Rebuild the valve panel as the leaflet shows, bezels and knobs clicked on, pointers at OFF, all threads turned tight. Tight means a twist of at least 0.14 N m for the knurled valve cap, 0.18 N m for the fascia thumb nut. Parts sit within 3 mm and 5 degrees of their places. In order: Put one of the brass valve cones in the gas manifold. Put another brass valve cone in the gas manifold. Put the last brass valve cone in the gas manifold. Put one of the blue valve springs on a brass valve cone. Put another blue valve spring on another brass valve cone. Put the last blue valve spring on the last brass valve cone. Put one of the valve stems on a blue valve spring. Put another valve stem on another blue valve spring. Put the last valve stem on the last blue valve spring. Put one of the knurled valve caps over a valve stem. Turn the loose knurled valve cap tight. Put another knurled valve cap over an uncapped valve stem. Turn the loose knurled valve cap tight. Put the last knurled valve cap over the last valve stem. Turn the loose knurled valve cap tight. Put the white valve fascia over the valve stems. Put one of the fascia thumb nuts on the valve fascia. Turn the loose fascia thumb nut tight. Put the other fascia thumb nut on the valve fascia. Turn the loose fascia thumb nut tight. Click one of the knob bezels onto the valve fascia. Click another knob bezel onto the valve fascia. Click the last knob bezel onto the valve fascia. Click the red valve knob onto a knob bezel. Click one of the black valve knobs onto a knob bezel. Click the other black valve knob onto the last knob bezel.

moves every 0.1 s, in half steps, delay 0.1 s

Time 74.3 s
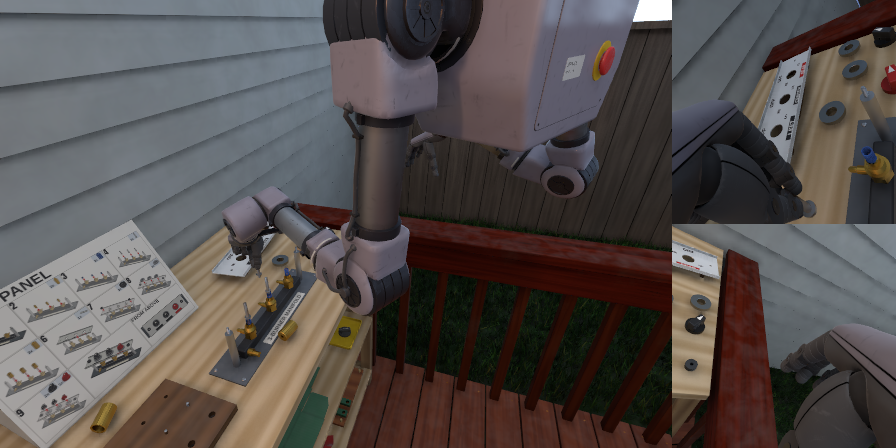C529 R567599514500600500437500578096t515488623i526605624m505606625r484606622l460602603e635577439 L446630438498600505532506405000t515462625i521446626m505452626r488459560l473461554e515583359

B504452500
B503460501
B502476501
hold
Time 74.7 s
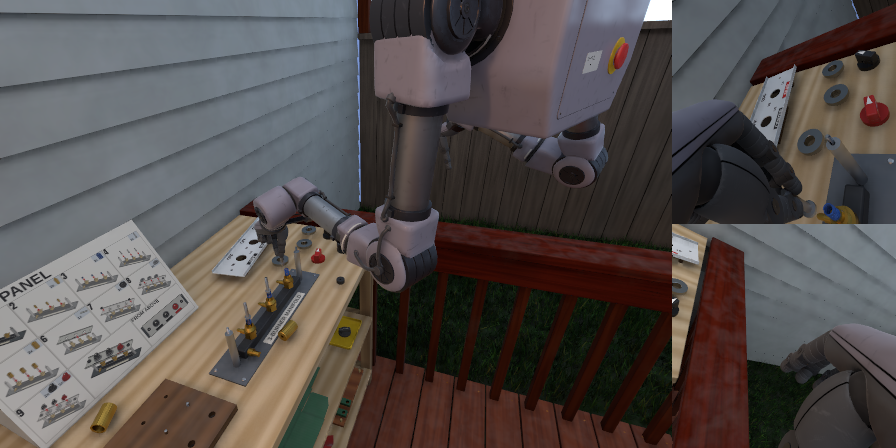C529 R580599526500600500437500578096t515488623i526605624m505606625r484606622l460602603e646577449 L460630450498600506532506405000t515462625i521446626m505452626r488459560l473461554e525583369

hold
hold
hold
hold
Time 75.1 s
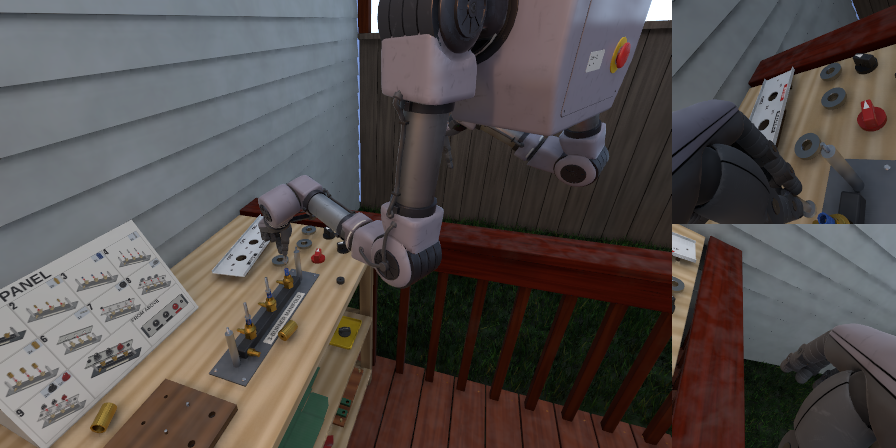C529 R581599527500600500437500578096t515488623i526605624m505606625r484606622l460602603e647577451 L460630450498600505532506405000t515462625i521446626m505452626r488459560l473461554e527583371

hold
hold
L500504500
L500510500
L500512500
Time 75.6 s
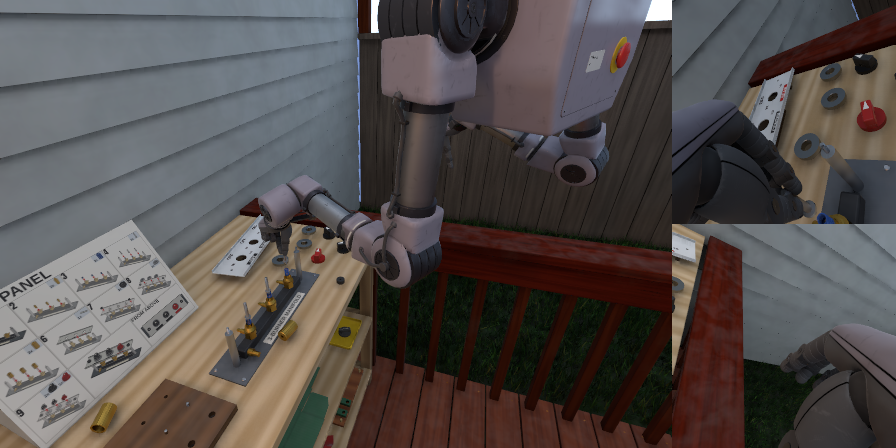C529 R581599527500600500437500578096t515488623i526605624m505606625r484606622l460602603e647577451 L460631451498600505532506405000t515462625i521446626m505452626r488459560l473461554e527583371

L498512500
L498512500
L498512498
L500512498
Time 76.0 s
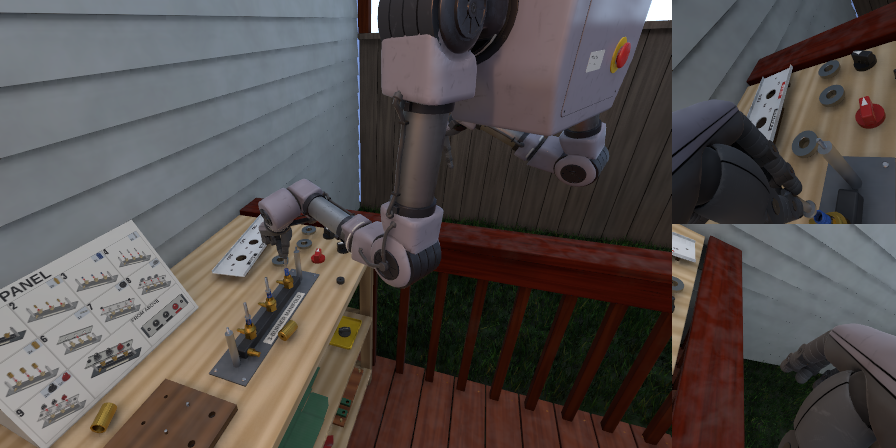C529 R581599527500600500437500578096t515488623i526605624m505606625r484606622l460602603e647577451 L460633451498600505532506405000t515462625i521446626m505452626r488459560l473461554e527583371

L500512500
L500512502
L500512502
L500512500
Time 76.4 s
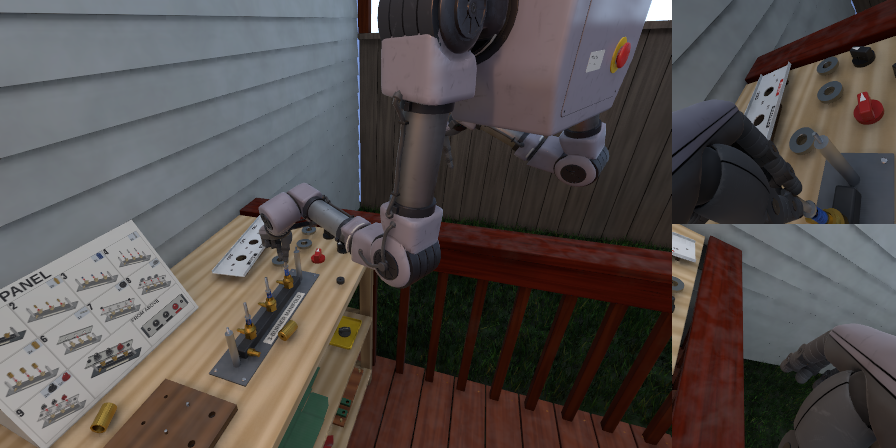C529 R581599527500600500437500578096t515488623i526605624m505606625r484606622l460602603e647577451 L460636451498600505532506405000t515462625i521446626m505452626r488459560l473461554e526583371

L500508500
L500504500
hold
hold
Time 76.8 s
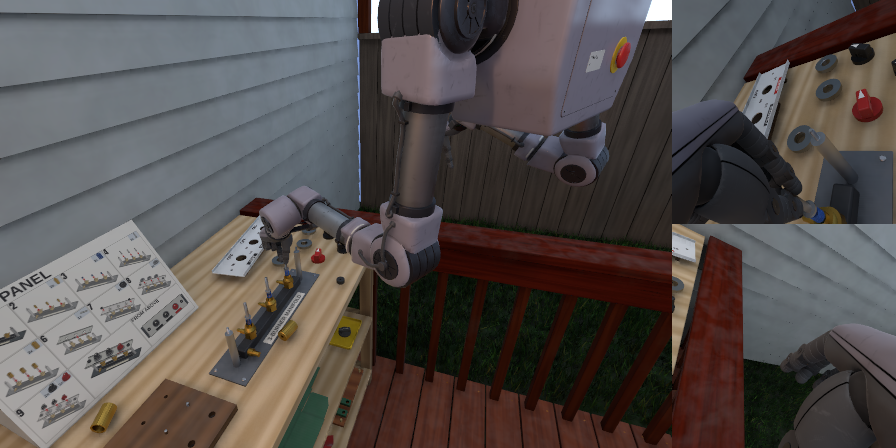C529 R581599527500600500437500578096t515488623i526605624m505606625r484606622l460602603e647577451 L460637451498600505532506405000t515462625i521446626m505452626r488459560l473461554e526583371

hold
Lt501496499i500504499m500499500
Lt500499500i500501500m500499500
Lt500501500i500499500
hold
